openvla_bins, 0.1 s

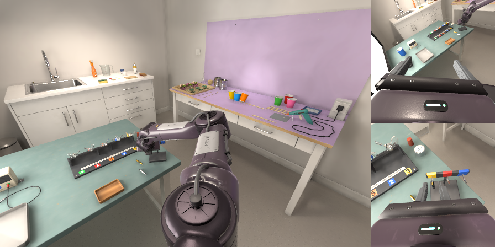R -199 138 912, -11 24 96, 99 -7 13, 27. L -422 260 47, -18 -8 98, 95 26 19, 110. Camera 632, 0 -88 -47

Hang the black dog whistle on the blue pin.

128 127 129 128 128 129 57 128 128 128 128 128 128 255
